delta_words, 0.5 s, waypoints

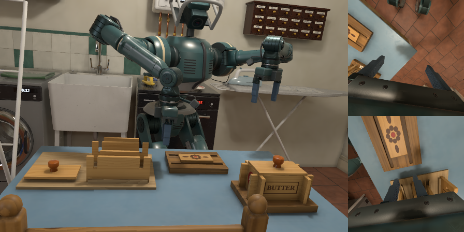R -2 325 892, -2 100 0, 14 1 -99, 36. L 372 195 1082, 0 100 0, 82 0 57, 110. Base. Camera 424, 2 26 96, 100 -8 0

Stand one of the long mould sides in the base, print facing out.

R left 140 up 20 near 32 tipright 1 L right 0 B500500500
